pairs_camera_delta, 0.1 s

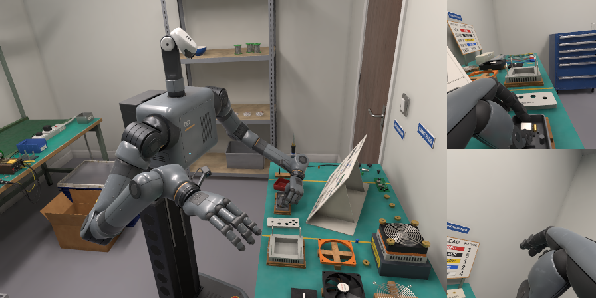R 37 185 689, 64 77 -1, 33 -29 -90, 96, tips 17 -13 122, 29 106 123, 6 107 125, -18 107 121. L 278 249 1452, -46 88 11, -14 -19 97, 2, tips 16 -33 123, 25 -59 125, 6 -44 68, -13 -42 60. Base. Camera 910, -8 -90 -44

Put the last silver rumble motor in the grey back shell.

R: position x=+0 y=+0 z=+0 index index_x=+0 index_y=+0 index_z=+0 middle middle_x=+0 middle_y=+0 middle_z=+0 ring ring_x=+0 ring_y=+0 ring_z=+0 | L: position x=+0 y=+0 z=+0 grip=-2 thumb thumb_x=+1 thumb_y=-1 thumb_z=+0 index index_x=+0 index_y=+2 index_z=+0 middle middle_x=+0 middle_y=+0 middle_z=+0 ring ring_x=+0 ring_y=+0 ring_z=+0 | base forward=+0 left=+0 turn_left=+0.0
